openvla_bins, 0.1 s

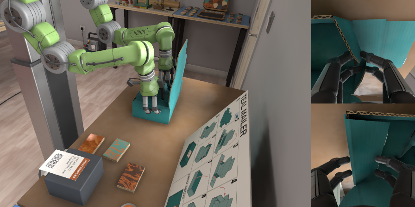R 5 7 902, 23 69 69, 23 -73 65, 53, tips 18 -35 133, 18 34 134, -18 34 133, -18 -35 134. L 58 -96 1104, 8 84 53, 33 -52 79, 0, tips 19 -2 141, 18 -15 145, -18 -9 136, -18 7 135. Base. Camera 593, 6 -81 -58

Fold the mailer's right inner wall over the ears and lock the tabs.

131 127 127 107 135 111 106 128 128 128 128 128 128 128 128 128 128 128 128 128 128 128 128 128 128 0 128 128 128 128 128 128 128 128 128 128 128 128 128 128 128
